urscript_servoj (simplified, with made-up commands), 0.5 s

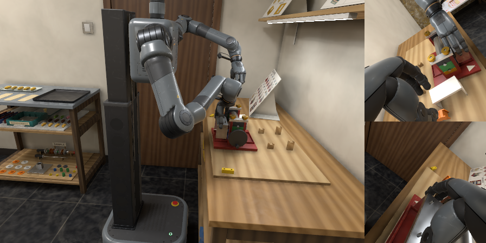R joints 17 35 -49 127 54 -73 -25, 357 22 858, -3 1 -100, -3 100 1, 96, tips 18 -17 120, 30 111 121, 6 108 124, -18 108 121. L joints 44 103 -53 126 125 -46 -52, 448 269 984, 0 0 -100, -28 96 0, 35, tips 17 -21 123, 26 -72 124, 6 -72 124, -13 -40 67. Torso joints 686. Base. Camera 238 -1076 1283, -5 93 -37, 100 7 4
right: servoj([0.2969, 0.6091, -0.8627, 2.2203, 0.9385, -1.2664, -0.4301])
right: rq_move(0)
right: set_thumb([0.018, -0.017, 0.120])
right: set_index([0.030, 0.111, 0.121])
right: set_middle([0.006, 0.108, 0.124])
right: set_ring([-0.018, 0.108, 0.121])
left: servoj([0.7709, 1.7965, -0.9291, 2.2015, 2.1900, -0.8110, -0.9032])
left: rq_move(162)
left: set_thumb([0.017, -0.021, 0.123])
left: set_index([0.026, -0.072, 0.124])
left: set_middle([0.006, -0.072, 0.124])
left: set_ring([-0.013, -0.040, 0.067])
set_torso([0.686])
set_base([0.000, 0.000, 0.0000])

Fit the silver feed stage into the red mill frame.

right: servoj([0.2953, 0.6120, -0.8655, 2.2165, 0.9388, -1.2583, -0.4460])
right: rq_move(3)
right: set_thumb([0.017, -0.008, 0.122])
right: set_index([0.029, 0.102, 0.124])
right: set_middle([0.006, 0.102, 0.125])
right: set_ring([-0.017, 0.101, 0.123])
left: servoj([0.7709, 1.7973, -0.9290, 2.2024, 2.1904, -0.8104, -0.9033])
left: set_index([0.025, -0.072, 0.124])
set_base([0.000, 0.000, 0.0003])
